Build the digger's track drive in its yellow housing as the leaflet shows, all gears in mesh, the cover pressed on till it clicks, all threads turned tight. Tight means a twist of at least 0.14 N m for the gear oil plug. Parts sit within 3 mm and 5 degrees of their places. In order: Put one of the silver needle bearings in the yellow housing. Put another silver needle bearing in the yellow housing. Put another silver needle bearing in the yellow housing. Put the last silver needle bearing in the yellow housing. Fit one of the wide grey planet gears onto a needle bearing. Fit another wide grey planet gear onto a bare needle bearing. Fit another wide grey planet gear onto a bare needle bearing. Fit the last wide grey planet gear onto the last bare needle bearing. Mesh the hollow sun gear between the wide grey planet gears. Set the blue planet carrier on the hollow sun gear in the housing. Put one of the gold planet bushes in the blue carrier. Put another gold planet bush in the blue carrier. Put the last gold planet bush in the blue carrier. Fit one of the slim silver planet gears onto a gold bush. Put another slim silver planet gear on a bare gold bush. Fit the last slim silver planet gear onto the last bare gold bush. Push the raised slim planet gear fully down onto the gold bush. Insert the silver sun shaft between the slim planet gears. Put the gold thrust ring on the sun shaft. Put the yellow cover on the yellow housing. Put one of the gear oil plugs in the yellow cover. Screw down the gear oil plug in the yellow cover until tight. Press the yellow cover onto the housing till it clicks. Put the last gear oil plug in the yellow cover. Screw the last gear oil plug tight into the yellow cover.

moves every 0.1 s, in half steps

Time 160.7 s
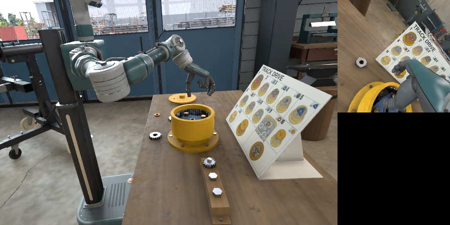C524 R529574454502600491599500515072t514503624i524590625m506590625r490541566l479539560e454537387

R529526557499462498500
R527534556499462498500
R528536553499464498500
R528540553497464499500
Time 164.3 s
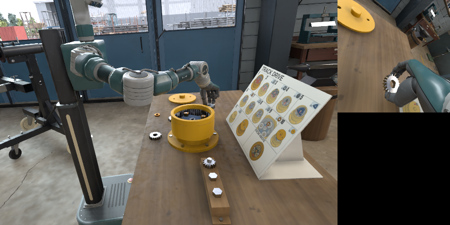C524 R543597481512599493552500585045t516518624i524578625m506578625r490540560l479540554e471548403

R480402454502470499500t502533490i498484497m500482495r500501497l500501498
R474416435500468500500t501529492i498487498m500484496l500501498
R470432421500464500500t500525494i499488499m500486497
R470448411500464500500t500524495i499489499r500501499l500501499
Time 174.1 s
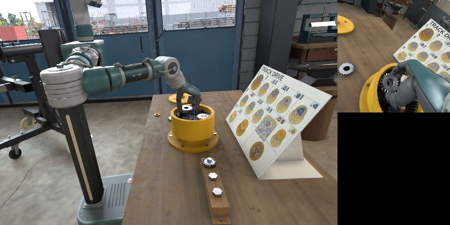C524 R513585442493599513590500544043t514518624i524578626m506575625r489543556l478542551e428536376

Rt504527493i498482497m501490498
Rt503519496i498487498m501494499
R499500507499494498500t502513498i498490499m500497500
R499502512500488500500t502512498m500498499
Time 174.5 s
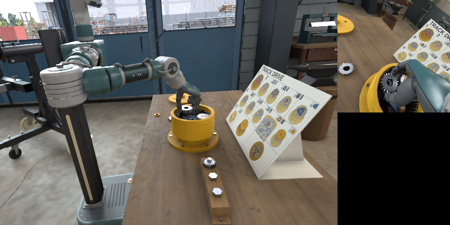C524 R513586442494599513589500546045t516517625i524579626m506576625r490544556l478542550e428536376

R500506509t502518497i498485498m500495499l501500501
R498510505t503529493i498480496m500490497r500499501
R497514503t505544484i497472493m500482494
R497514503t507553476i497467490m500478492
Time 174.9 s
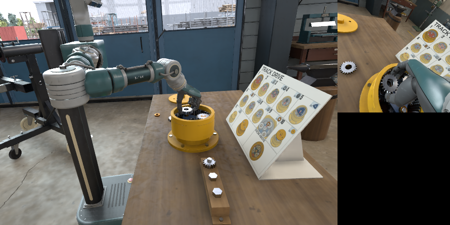C524 R513588443493599513587500549044t515517624i524578626m506575625r490543556l478542551e429537376

R497510503t507552477i497468490
Rt507550479i497470492
Rt507544483i496473493m499481494r500501499
Rt506538488i497477495m499485496l500500499
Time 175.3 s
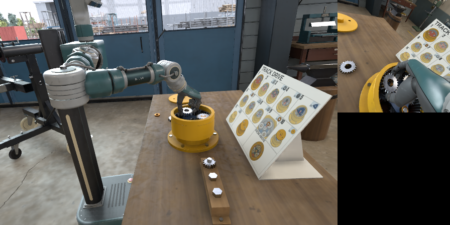C524 R514589443493599513587500549043t514518624i525578626m507575625r490543557l478542551e429537376

Rt505530492i497481496m500489497r500501498
R497500503t505522495i498486497m500493498l500501499
R497500503498498501500t504513498i498490499m500497499
R498500505497492499500t504511499i498491499m500498500
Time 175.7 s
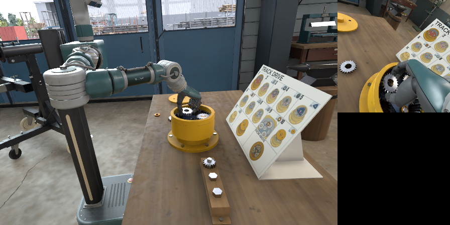C524 R514589443493599512587500549045t515517624i524579626m506575625r490544555l478543550e429537376

R498500505499488498500t503515498i498489499m501496499r500500501l501499501
R496500506500490500500t504526495i498482497m500492498r500499502l501499502
R493500505t505540487i498475494m500484494l501499502
R493500505500506500500t507551478i497468491m500478491
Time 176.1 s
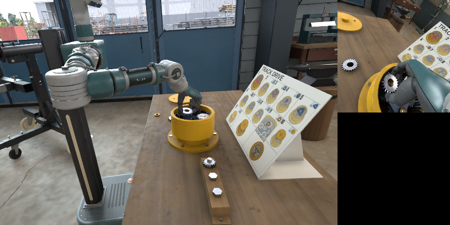C524 R514589443492599512584500554044t515517625i524578626m506575625r490543557l478542552e430537376

R493500503500514500500t507549479i497469491m500479492
R493500503500516500500t507547481i497471493m500480493r500500499l500500499
R496500502500516500500t507543484i497474494m500482494
Rt506537488i498477495m500485495
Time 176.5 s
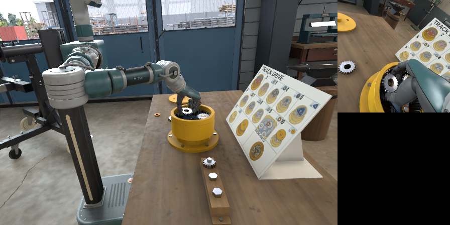C524 R513589443494599513589500545043t515519625i524578626m506575625r490543556l478542551e429537376

Rt505528492i498481496m500489497r500501499
R500498504500494500500t504520496i498486498m500494499
R501498506500488500500t504516497i498488498m500496499
R498498505t503514498i499489499m501497499
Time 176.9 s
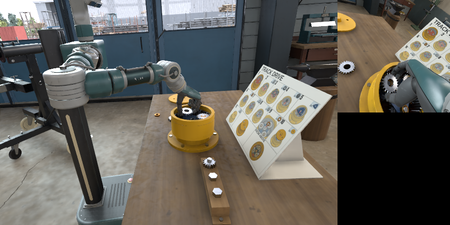C524 R514589443493599513588500548045t515517625i523578626m506575625r490544556l478542551e429537376

Rt503517497i499488498m501496498
Rt504527494i498482497m501491498r500499501
Rt505541487i497474494m500484495l501500501
Rt507553476i497467490m500477491
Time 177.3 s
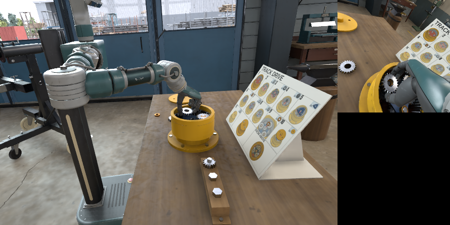C524 R514589443493599513587500549044t515517625i524578626m506575625r490543556l478542551e429537376

hold
R495500504t507549479i497471492m500480492r500500499
R495504504t506544483i496473493m499482494l500500499
R495510504t505532491i497481496m499487496
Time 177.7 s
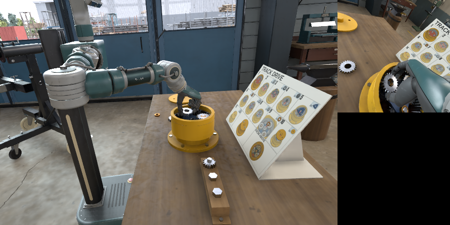C524 R514589443493599513587500549043t515519624i524578626m506575625r490543556l479542551e429537376

Rt501511498i500493499m500495499r500501500l500501500
R495506504498498501500t500499500i501500500m501500500r500500501l500500501
Rt500499500i501501500m501501500
Rt500499500i500501500m501502500
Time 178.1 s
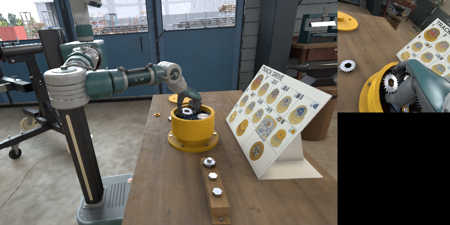C524 R514590443493599512587500549048t514515625i525580626m506577625r490543557l478542552e429537376

R495502504t501499500i500501500m501502500
Rt501495500i500505500m501505500r500499501l501500501
Rt502494500i499506500m500507500r500500503l500500503
Rm499507500r500500504l501498505
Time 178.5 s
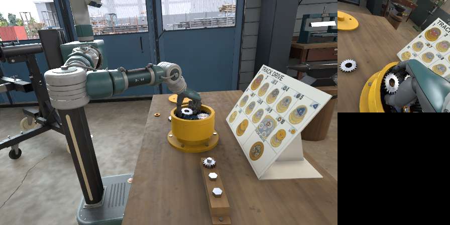C524 R513591443493599512587500550056t515511625i525582626m507582626r490542558l478541553e430537376

Rt501499500m499502500r500499503l500499503
Rt500502500i499505500m500498500r499499502
Rm500497500r499500502l500500502
Ri499506499r500500502
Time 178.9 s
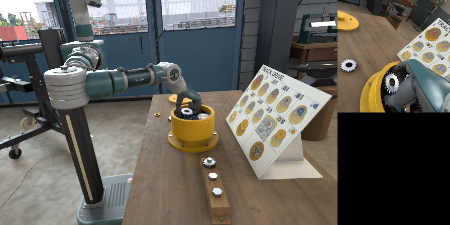C524 R513591443493599512587500550058t515511625i523583626m507583626r490541562l478540556e429537376

Rr500500502
Ri500506499r500500502l500500501
Rr500500502l500500501
R501492502i500507500
R499472503r500499501
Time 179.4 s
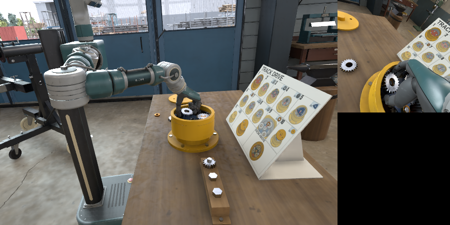C524 R513590443493599512587501550058t515511625i523587625m506582626r490541565l478540559e430537376

R498448505499504498500t500497500i501511500m500503500r500499501l501499501
R493426514497512497500t500492500i501512499m500508500
R485420526492522497500i501503500
R476450550489530496500t500495500i500496501
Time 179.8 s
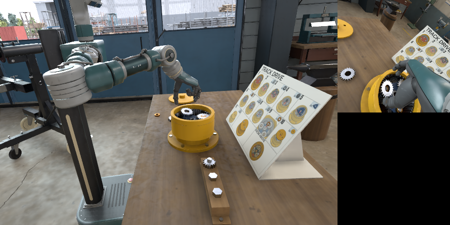C524 R512576447496599509592500540074t515504625i524597625m506590626r490540566l479539560e430536376

R470492570488534497500i500492501e548506514
R470526576488534497500e559516520
R472540571488536497500
R472552565486536497500
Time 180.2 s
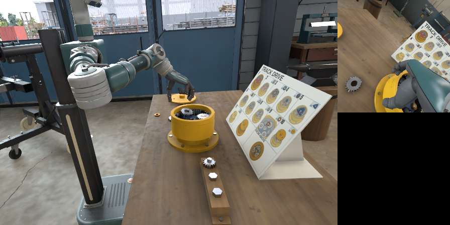C524 R506581461499600502599500516072t515503625i524590626m506590626r490540566l479539560e443540381

R474556561486536497500
R474560561487534499500
R476562561487534499500
R476566561487534499500
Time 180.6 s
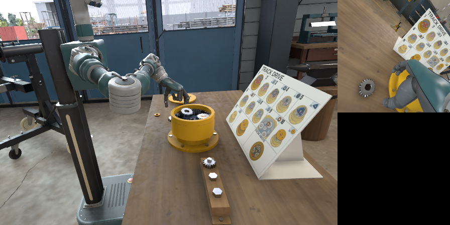C524 R501594473499600493600500491072t515503625i524590626m506590626r490540566l479539560e462551394

R477568558487532499500
R479562546489526500500e550548574
R486550532492518501500
R492526517496510502500
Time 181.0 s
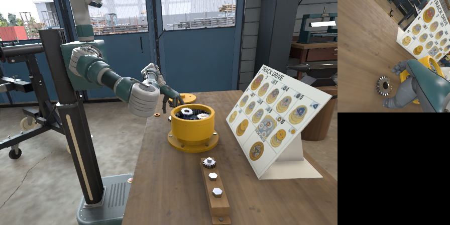C524 R498606482497599487597500474072t515503625i524590626m506590626r490540566l479539560e473561410

hold
hold
R498500501
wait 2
R498500501
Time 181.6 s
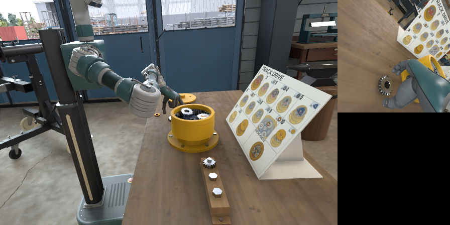C524 R498606482496599487596500474072t515503625i524590626m506590626r490540566l479539560e474562412

R498502501
hold
R498500501
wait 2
R499508503499510498500i500501500e507494506
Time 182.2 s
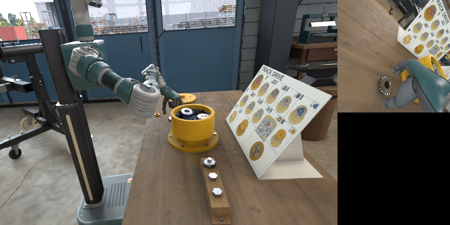C524 R498607482496599487596500474072t515503625i524590626m506590626r490540566l479539560e473562411

R502516504499520498500t500513500i500495500m500494499r500500499l500500499e514492518
R502522505500522500500t500501500i500499500m500498500r500500501l501500500e514494518
R502526504500516500500t500511500i500495500m500494499r500500499l500500499e508500514
R498524501t500495500i500501500m500502501r500500501l500500501e502500505
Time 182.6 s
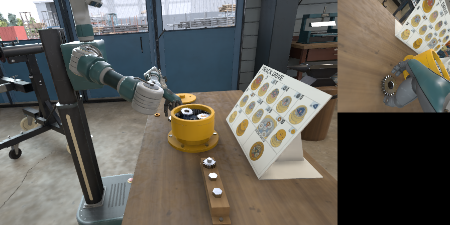C524 R498611482495599487592500461063t515509625i524587626m506587625r490540566l479539559e476562415

R498518501500502500500m500502500e502494499
R499510503m500503500
hold
hold
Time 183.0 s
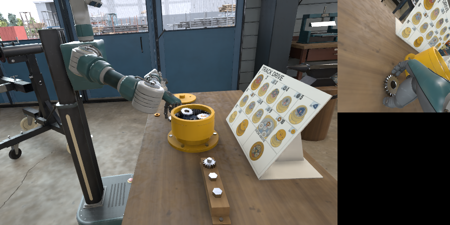C524 R498613482495599488592500460067t515506625i523587626m506588625r490540566l479539560e477561415

Rt500501499i501499499m500497500
Rt500507500i501493500m500492501
Rt500511500i501488500m500488500
Rt500512500i500487500m500488500
Rt500510500m500494500
